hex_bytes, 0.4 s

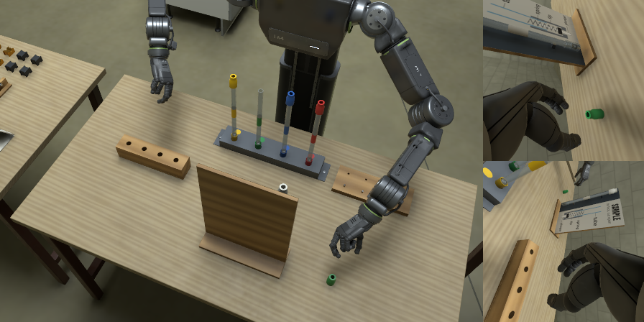R -264 1051 990, -44 84 -32, 60 1 -80, 35, tips 12 15 105, 19 63 105, 5 63 105, -9 34 55, -18 33 50. L 290 1163 514, 6 85 -53, 99 1 13, 41, tips 13 -13 105, 20 -66 105, 5 -67 106, -8 -34 56, -18 -33 50. Base. Camera 1287, 0 82 57, 100 0 0

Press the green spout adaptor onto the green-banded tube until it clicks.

7FE7FC8048008008009168008008008008008008008008008008008008008008008896D4AB26A67F65FE7CF800800800800800800800800800800800800800800800800800800
